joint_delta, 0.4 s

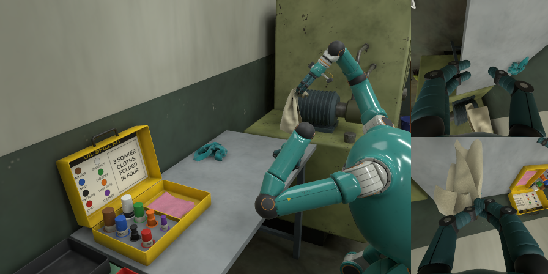R joints 154 86 -65 110 112 -97 -27, 424 -190 1262, 57 23 -79, -11 97 20, 0, tips 0 -3 143, 12 -2 144, -12 4 147. L joints 82 50 -9 144 84 -115 -79, 394 110 1016, 44 -37 -82, 89 24 37, 32, tips 0 25 146, 12 -24 146, -12 -24 146. Torso joints 385. Base. Camera -7 1312 1643, 51 -78 -37, -85 -53 -6

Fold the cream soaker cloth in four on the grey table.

R501501501501501499500500t500527481i500482489m500473484 L502499499501502499503499t500499500i500500500m500501500 B493495500
